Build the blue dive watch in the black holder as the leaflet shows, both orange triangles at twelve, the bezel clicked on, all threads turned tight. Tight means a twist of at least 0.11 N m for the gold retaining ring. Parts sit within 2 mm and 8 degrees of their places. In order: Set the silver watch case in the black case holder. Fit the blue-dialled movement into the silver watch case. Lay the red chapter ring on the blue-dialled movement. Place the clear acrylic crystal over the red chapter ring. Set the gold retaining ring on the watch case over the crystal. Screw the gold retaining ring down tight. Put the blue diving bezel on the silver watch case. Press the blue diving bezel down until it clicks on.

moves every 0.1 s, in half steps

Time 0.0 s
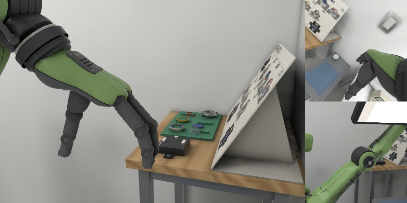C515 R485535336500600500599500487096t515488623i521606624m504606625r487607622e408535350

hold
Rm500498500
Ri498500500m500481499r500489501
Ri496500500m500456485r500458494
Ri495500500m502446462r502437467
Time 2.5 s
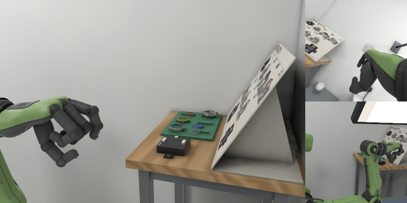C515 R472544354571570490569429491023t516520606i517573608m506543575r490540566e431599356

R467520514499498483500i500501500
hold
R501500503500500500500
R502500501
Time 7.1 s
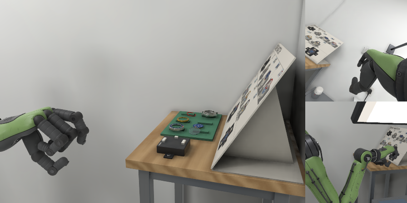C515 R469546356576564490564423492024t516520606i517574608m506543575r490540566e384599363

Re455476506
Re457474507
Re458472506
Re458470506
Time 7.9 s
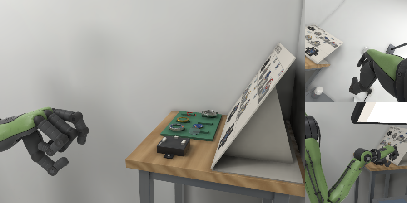C515 R469546356576564490564423492024t516520606i517574608m506543575r490540566e366587365

Re473474504
Re479476503
Re482478502
Re482478502
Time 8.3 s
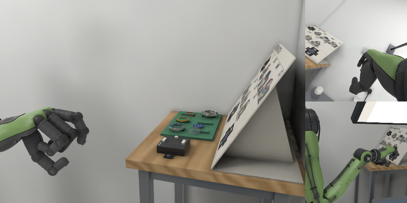C515 R469547356576564490564423492024t516520606i517574608m506543575r490540566e361582365

R500498500e486480503
Re487482501
Re490486501
Re490486501
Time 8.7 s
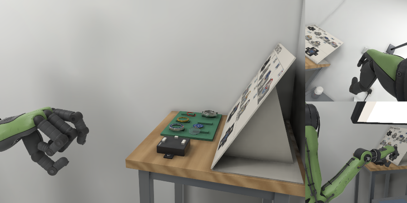C515 R469546356576564490564423492024t516520606i517574608m506543575r490540566e358578366

hold
Re494490501
R499498502
hold
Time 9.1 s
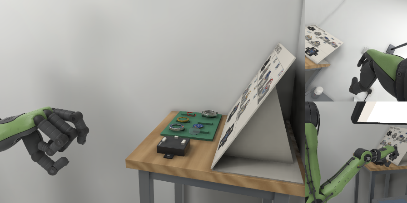C515 R469546356576564490564423492024t516520606i517574608m506543575r490540566e357576366

hold
hold
hold
B500500505
B500500513
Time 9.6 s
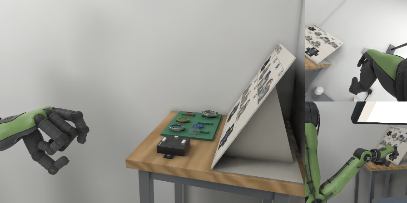C515 R469546357576564491564423492024t516520606i517574608m506543575r490540566e357577366

B500500523
R502500501 B500500532
B500500541
R502500501 B500500549
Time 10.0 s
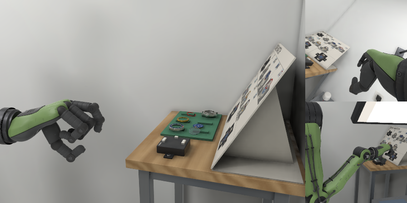C515 R474546370577564499564423499024t516520606i517574608m506543575r490540566e361577368

R501500503 B500500556
B500500563
B500500569
B500500574
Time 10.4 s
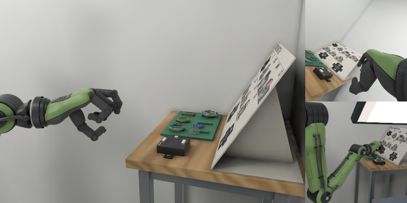C515 R479546397576564513563423511024t516520606i517574608m506543575r490540566e368577374

B500500578
R501498503 B500500582
B500500585
B500500585
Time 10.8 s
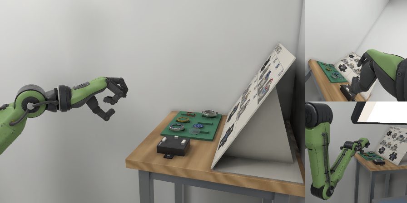C515 R478546432570564531559423526024t516520606i517574608m506543575r490540566e376577383

B500500586
B500500584
B500500583
B500500579
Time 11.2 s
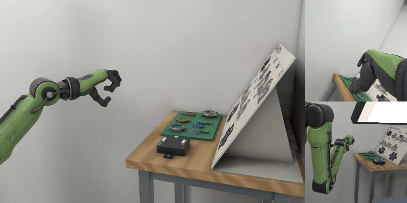C515 R469546466561564547551423539024t516520606i517574608m506543575r490540566e382577394

B500500575
B500500569
B500500563
R499500497 B500500557
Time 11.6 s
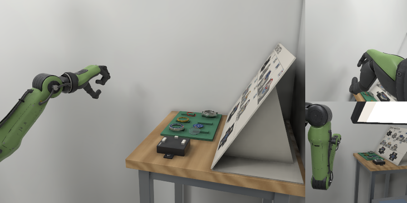C515 R456546491551564558542423548024t516520606i517574608m506543575r490540566e384577404

B500500549
B500500541
R500500500 B500500532
B500500523
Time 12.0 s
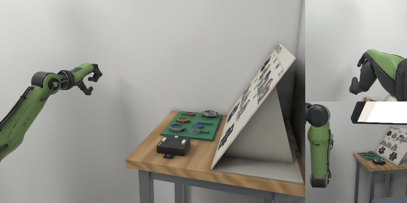C515 R446546504544564563537423553024t516520606i517574608m506543575r490540566e385577410

B500500514
R501500498 B501500504
B508500493
B519500480
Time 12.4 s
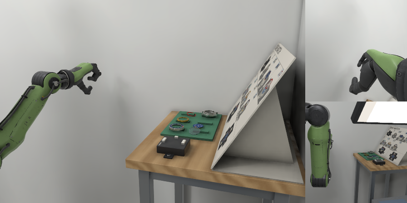C515 R447546506544564563536423553024t516520606i517574608m506543575r490540566e386577411

B531499466
R507504504 B542498455
B551497446
B559497440
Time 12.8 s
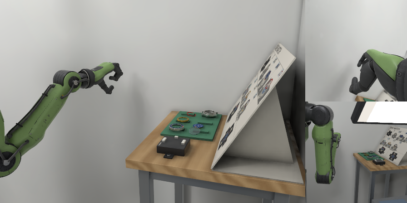C515 R470546504552564557543423547024t516520606i517574608m506543575r490540566e396577418

B564496435
B568496431
R501500498 B569495429
B567496431
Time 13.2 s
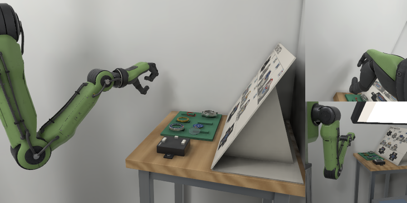C515 R504546497562564545552423538024t516520606i517574608m506543575r490540566e414577427

B563496435
B558496441
B550497448
B540498460
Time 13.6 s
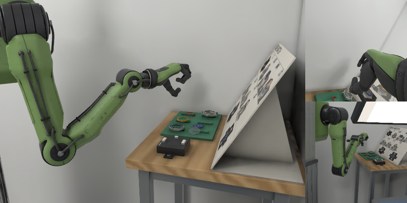C515 R531546485569564534558424528024t516520606i517574608m506543575r490540566e430577432

R497498501 B530499471
B518499482
hold
R496498499
